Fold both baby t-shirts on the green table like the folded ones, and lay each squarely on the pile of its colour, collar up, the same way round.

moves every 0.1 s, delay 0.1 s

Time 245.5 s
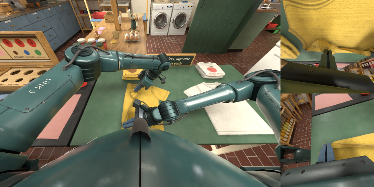C550 R485606288420560500500500600003e601551297 L498602339439579499484487402004e466539308 E500550

R504504499500500509500 L513511504500500509500
R504503500500500507500 L512509504501501508500e534520485
R503503500500500505500 L508507503501501506500e524522487
L503505500500500503500e511517492
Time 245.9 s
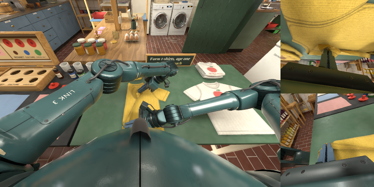C550 R486607288414551500500500600003e606556292 L503606341430571500486485402004e480547302 E500550

R500501500500500501500
hold
hold
hold
hold
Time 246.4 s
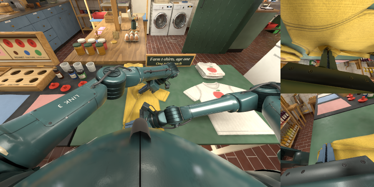C550 R486608288413550500500500600003e606557292 L503607340429571500486485402004e481549301 E500550

R500500500500500500513 L500501500500500500512
hold
L500500500
hold
R500500500500500500512 L500500500500500500512
